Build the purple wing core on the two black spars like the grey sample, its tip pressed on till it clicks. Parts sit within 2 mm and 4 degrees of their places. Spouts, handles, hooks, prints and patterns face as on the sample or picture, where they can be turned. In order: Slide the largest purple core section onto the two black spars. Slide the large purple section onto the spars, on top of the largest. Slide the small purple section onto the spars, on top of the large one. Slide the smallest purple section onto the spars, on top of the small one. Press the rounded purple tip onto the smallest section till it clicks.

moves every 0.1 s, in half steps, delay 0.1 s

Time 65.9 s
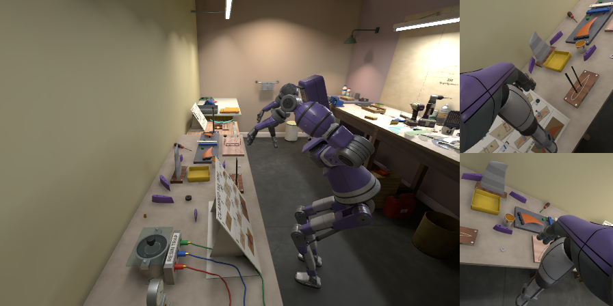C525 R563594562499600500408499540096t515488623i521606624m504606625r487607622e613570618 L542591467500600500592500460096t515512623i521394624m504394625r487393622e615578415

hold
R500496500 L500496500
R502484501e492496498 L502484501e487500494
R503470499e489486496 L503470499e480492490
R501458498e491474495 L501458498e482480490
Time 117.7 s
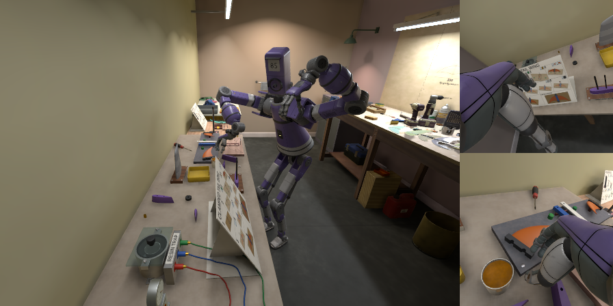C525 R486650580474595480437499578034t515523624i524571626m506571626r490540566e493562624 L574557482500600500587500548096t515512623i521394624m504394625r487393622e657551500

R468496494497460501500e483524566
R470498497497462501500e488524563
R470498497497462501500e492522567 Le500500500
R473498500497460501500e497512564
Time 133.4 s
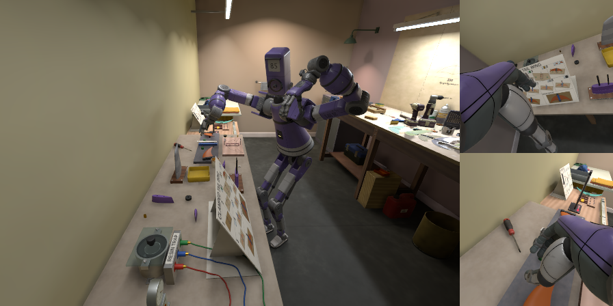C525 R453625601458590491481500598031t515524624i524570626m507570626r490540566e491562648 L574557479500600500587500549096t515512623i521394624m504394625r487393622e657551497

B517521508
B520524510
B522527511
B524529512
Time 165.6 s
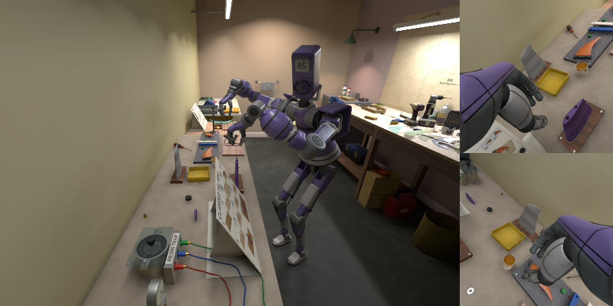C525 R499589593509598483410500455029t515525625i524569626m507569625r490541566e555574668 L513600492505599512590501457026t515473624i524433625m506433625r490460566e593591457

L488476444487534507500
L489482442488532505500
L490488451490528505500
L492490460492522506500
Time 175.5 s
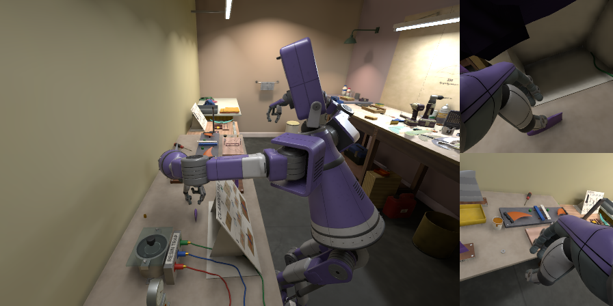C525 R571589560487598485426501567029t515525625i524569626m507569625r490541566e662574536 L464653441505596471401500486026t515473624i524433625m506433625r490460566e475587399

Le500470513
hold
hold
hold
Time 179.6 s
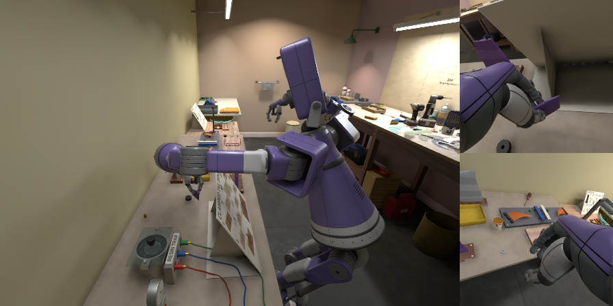C525 R571589560487598485426500567029t515525625i524569626m507569625r490541566e662574535 L464644450516596475416500445005t516464624i523445625m506444625r490458557e475578397

L500448525500458500500r500499499e503490465
L500450525500458500500e504484468
L502450526502458501500e506476466
L502450526502458501500
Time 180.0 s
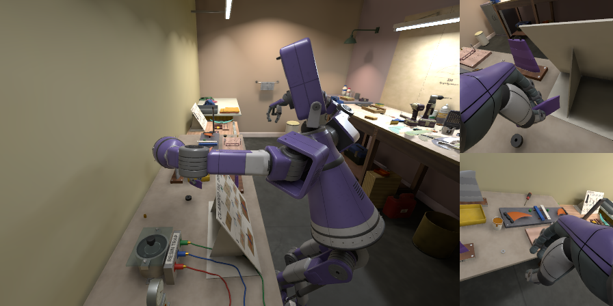C525 R571589560487598485426500567029t515525625i524569626m507569625r490541566e662574536 L465633455523596481437499422005t516464624i523445625m506444625r490457556e476574390

L502450526501458498500
L502450528501458498500
L504450528500458500500
L506450529500458500500
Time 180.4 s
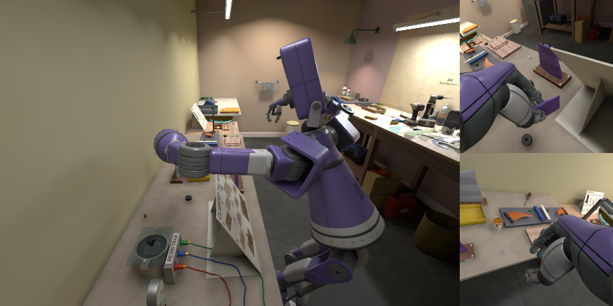C525 R571589560487598485426501567029t515525625i524569626m507569625r490541566e662574535 L465622462528596489464500407005t516464624i523445625m506444625r490457556e477570383

L506452529502458501500
L506454533502458501500e509472486
L508456536500458500500e509468490
L511460537500458500500e511466493
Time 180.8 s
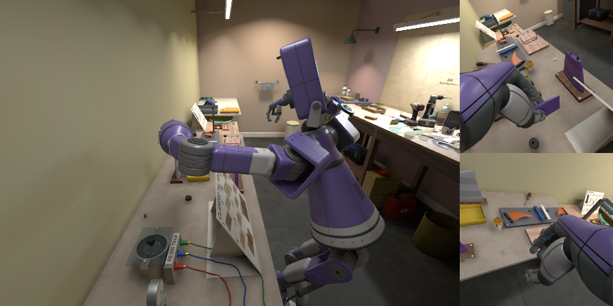C525 R571589560487598485426500567029t515525625i524569626m507569625r490541566e662574535 L466613468529596498491500400005t516464624i523445625m506444625r490457556e479565379

L515466540500458500500e509468499
L516470543500458500500e505478506
L519480546500458500500e501486511
L524496550500458500500e498490518
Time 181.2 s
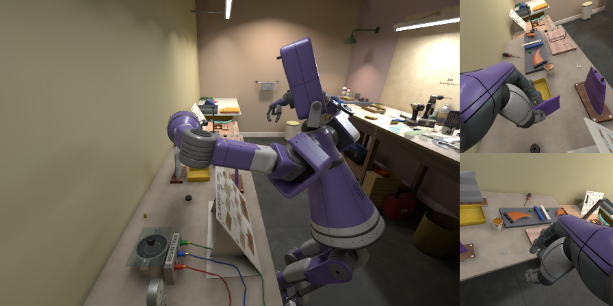C525 R571589560487598485426500567029t515525625i524569626m507569625r490541566e662574536 L470605478528596507525500403005t516464624i523445625m506444625r490457556e481559379

L527504548500458500500e499486523
L532512546500458500500e497488529
L535518541502458501500e498486533
L539522535500456500500e497490537
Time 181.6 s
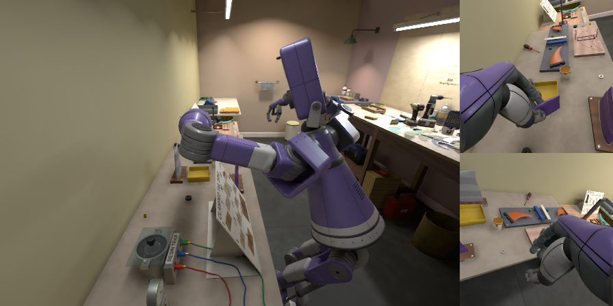C525 R571589560487598485426500567029t515525625i524569626m507569625r490541566e662574536 L476606488524596515553500415005t516464624i523445625m506444625r490457556e481556384

L542522532501456498500e499486544
L547520530500456500500
L550518522500458500500t500485495i499507497
L553520517502458501500
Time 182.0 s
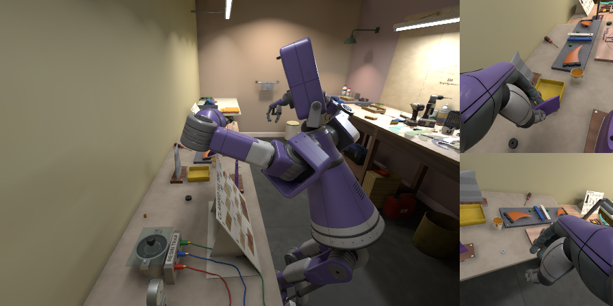C525 R571589560487598485426500567029t515525625i524569626m507569625r490541566e662574536 L485611495518596521577500436005t516464624i523445625m506444625r490457556e480553393

L553518512502458501500
L555518511500456500500
L555516511500458500500e522476582
L557518512500458500500e530478591
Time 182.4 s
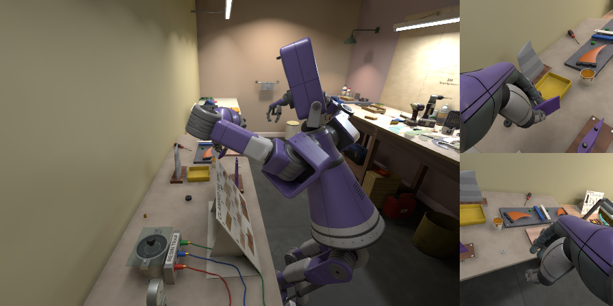C525 R571589560487598485426500567029t515525625i524569626m507569625r490541566e662574536 L496615498510596527593501463005t515465624i523445625m506444625r490457556e482549408

L554518515500458500500e534486592
L555518519501458498500e539494596
L549514524501464498500
L538510527500474500500
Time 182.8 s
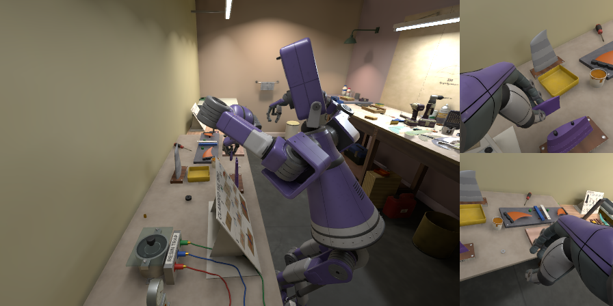C525 R571589560487598485426500567029t515525625i524569626m507569625r490541566e662574536 L508618502502596529600500492005t515465624i523445625m506444625r490457556e489546427

L525508520498486499500
L515506513498494499500
L508502507500496500500
L503502503
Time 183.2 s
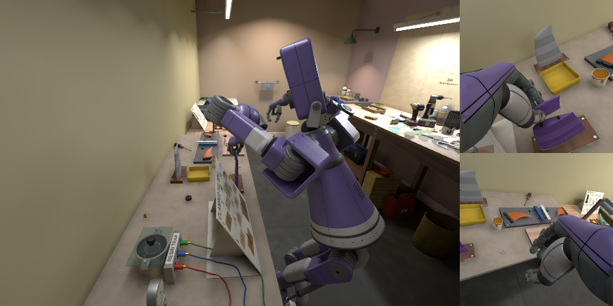C525 R571589560487598485426500567029t515525625i524569626m507569625r490541566e662574536 L512620505499596528600500502005t515465624i523445625m506444625r490457556e494547438

L501500503
hold
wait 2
L499502502
L500504506
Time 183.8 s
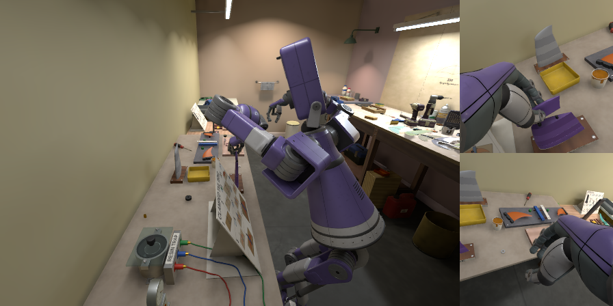C525 R571589560487598485426500567029t515525625i524569626m507569625r490541566e662574536 L513620506499596529600500503005t515465624i523445625m506444625r490457556e495547439

L501504509499500502500
L501504509
L501506509499500502500
L501506509
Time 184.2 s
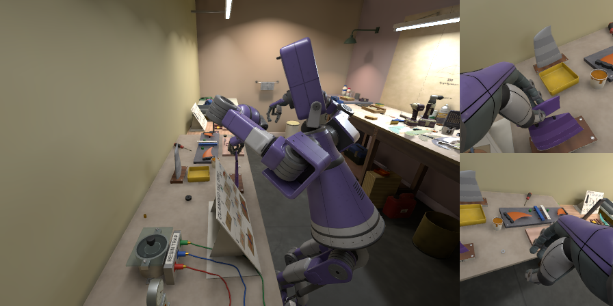C525 R571589560487598485426500567029t515525625i524569626m507569625r490541566e662574536 L513620507498596528600501503005t515465624i523445625m506444625r490457556e496547441

L501504509499500502500
L501504511
L501504511501502503500
L501504509
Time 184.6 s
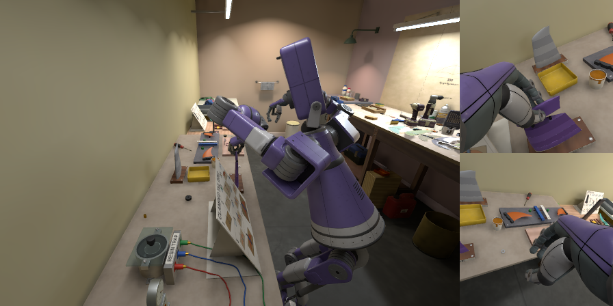C525 R571589560487598485426500567029t515525625i524569626m507569625r490541566e662574536 L513622510497596528600502503005t515465624i523445625m506444625r490457556e497548443

L502506507499500502500i499506498m499509496
L501508504
L501510503e494516505
L500510500e489526503
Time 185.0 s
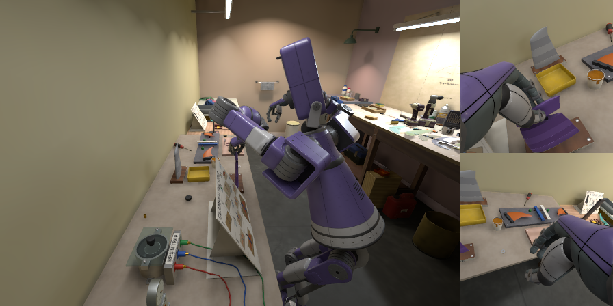C525 R571589560487598485426500567029t515525625i524569626m507569625r490541566e662574536 L513623511496596528600504502005t515465624i524445625m506444625r490457556e498549445

L500512500
L500512500
L500508500
L499506502
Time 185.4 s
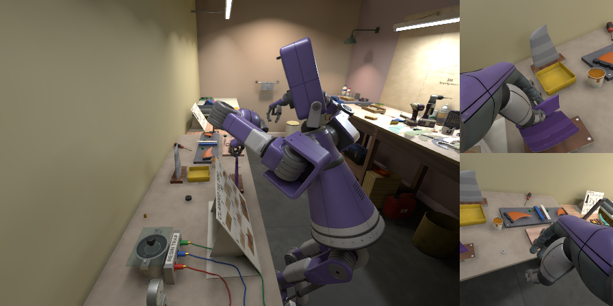C525 R571589560487598485426500567029t515525625i524569626m507569625r490541566e662574536 L513625511496596528600504502005t515465624i524445625m506444625r490457556e496553445

hold
hold
L499508502t501478491i498510496m499511494
L499512502t502476490i498511496m499513493
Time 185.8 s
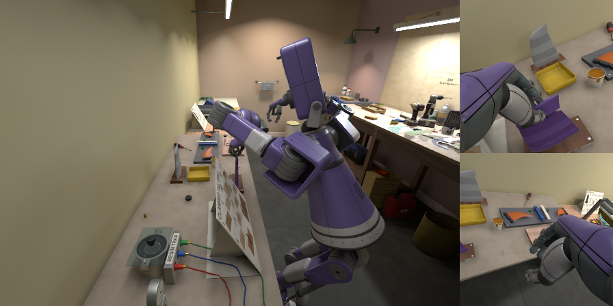C525 R571589560487598485426500567029t515525625i524569626m507569625r490541566e662574536 L513625511496596528600504502005t515465624i524445625m506444625r490457556e496553445

L499516502
L499520502i497512495
L499524502
L499524502
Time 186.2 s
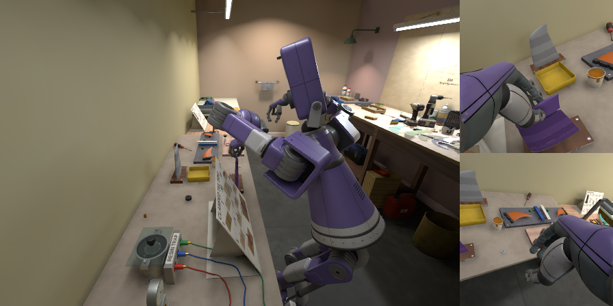C525 R571589559487598485426500567029t515525625i524569626m507569625r490541566e662574535 L513626511496596529600504502004t515464624i524445625m504445625r490457556e496554445

L500524500
L499528502t503475489i498512495m501511495e494526506
L497532501e490534505
L497536501e492532506
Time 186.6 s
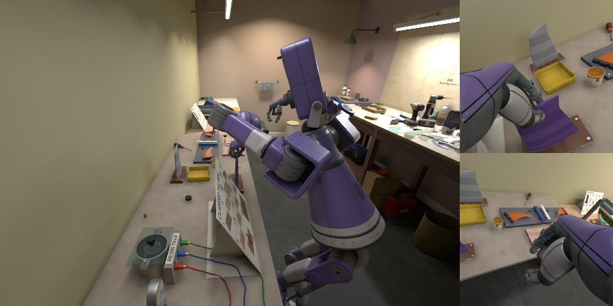C525 R571589559487598485426500567029t515525625i524569626m507569625r490541566e662574535 L513627511495596529600504502004t515464624i523446625m505445624r490457556e495556446

L499540502e495530509
L499502504498500499500e502496501
hold
hold
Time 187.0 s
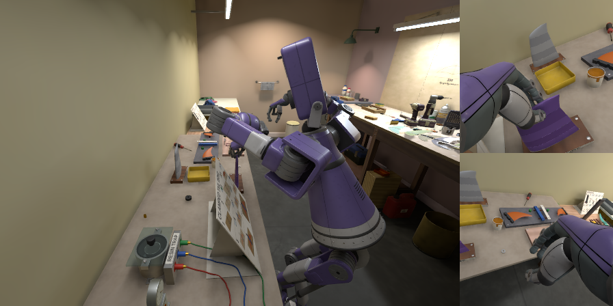C525 R571589559487598485426500567029t515525625i524569626m507569625r490541566e662574535 L513627511496596529600504502004t516465623i524446625m506445624r490457556e494557445

hold
hold
hold
L499500502498500499500
L499496502
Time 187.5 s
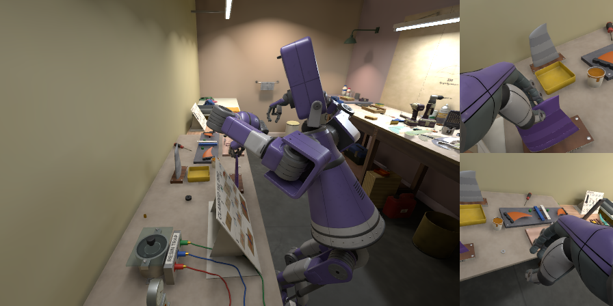C525 R571589559487598485426500567029t515525625i524569626m507569625r490541566e662573535 L513627511495596529600504502004t515465623i524446625m506445624r490457556e495557445

hold
L499496502
hold
hold
L500500500
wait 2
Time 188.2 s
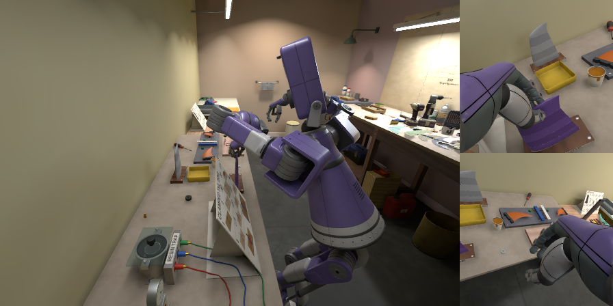C525 R571589560487598485426500567029t515525625i524569626m507569625r490541566e662573535 L513627511496596528600504502004t516465623i524446625m506445625r490457556e495557445

hold
Lt502484495i498507498m500507497
L499496502t500497499i500501499m500501499
Lt500501500i500499500m500499500
L499496502t500501500i500498500m500499500
Lt500501500i500498500m500498500
Lt500502500i500497500m500497500
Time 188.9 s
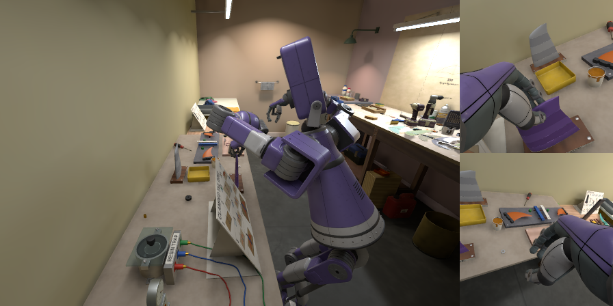C525 R571589560487598485426500567029t515525625i524569626m507569625r490541566e662573535 L513626511496596528600504502008t515467624i524444625m506443625r490457556e495556445

Lt500507500i500491500m500491500r500501503
Lt500510500i500487500m500488500r500501505
Lt500507500r500501505
Lr500501505
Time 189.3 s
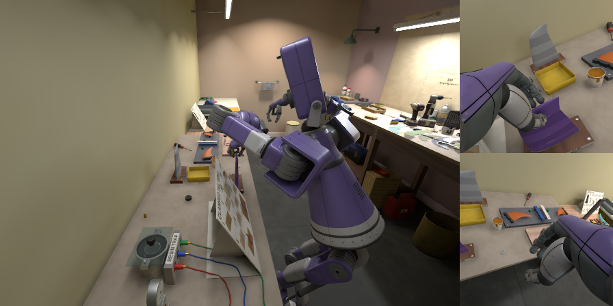C525 R571589560487598485426500567029t515525625i524569626m507569625r490541566e662573535 L513626511496596528600504502019t515471624i524438625m506437625r490458558e495556445

Li499498500r500501505
Lr500501504
hold
L500498500
